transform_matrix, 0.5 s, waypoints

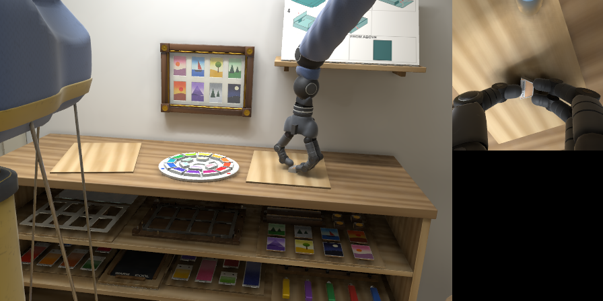R 649 -631 818, 3 5 -100, -50 -86 -6, 17, tips 0 -21 158, 15 18 159, -15 18 160. Base. Camera -689 -570 1263, 95 12 -29, 13 -99 3
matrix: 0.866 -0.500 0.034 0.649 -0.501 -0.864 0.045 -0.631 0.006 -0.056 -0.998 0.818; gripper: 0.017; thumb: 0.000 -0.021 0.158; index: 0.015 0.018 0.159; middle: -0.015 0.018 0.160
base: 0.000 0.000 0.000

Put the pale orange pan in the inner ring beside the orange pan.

matrix: 0.749 -0.661 0.043 0.651 -0.663 -0.748 0.039 -0.605 0.006 -0.058 -0.998 0.843; gripper: 0.002; thumb: 0.000 -0.015 0.155; index: 0.015 0.015 0.158; middle: -0.015 0.012 0.157
